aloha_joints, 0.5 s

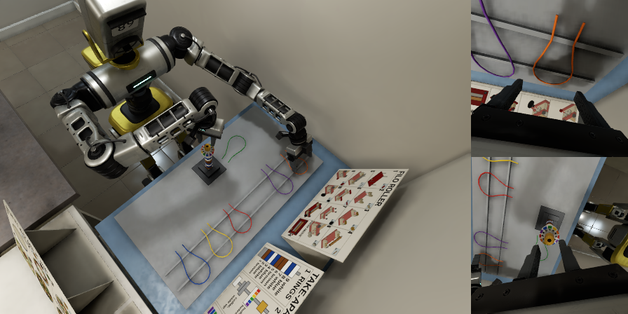R joints 104 8 -81 85 103 -102 -41, 409 26 263, 0 0 -100, -87 -50 0, 36. L joints 60 27 -37 52 42 -70 7, 682 321 69, 50 -1 -87, 2 100 0, 97. Torso joints 461. Base. Camera 734 -232 984, -26 35 -90, 72 69 6
[1.052, 0.474, -0.638, 0.901, 0.728, -1.219, 0.123, 0.89, 1.808, 0.147, -1.410, 1.490, 1.794, -1.782, -0.707, 0.32, 0.461, 0.000, 0.000, 0.000]

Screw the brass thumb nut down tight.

[1.052, 0.474, -0.638, 0.902, 0.728, -1.219, 0.124, 0.89, 1.741, 0.161, -1.447, 1.540, 1.737, -1.729, -0.690, 0.32, 0.461, 0.000, 0.000, 0.000]
